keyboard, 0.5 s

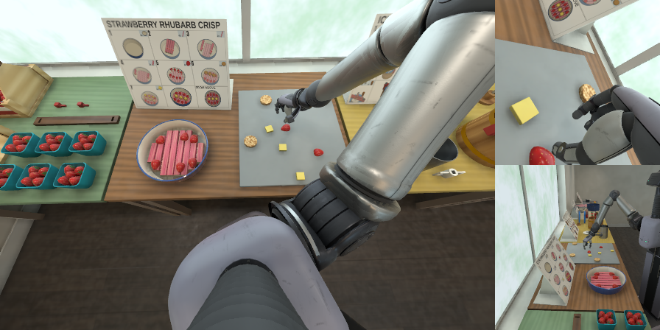R 131 511 422, 0 100 -2, -53 1 85, 23, tips 13 15 104, 12 64 105, 5 36 62, -8 34 55. Base. Head -26 67. Camera 580, 0 92 39, 100 0 0

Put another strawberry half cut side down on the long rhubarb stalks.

> d19 f15 s11 e9
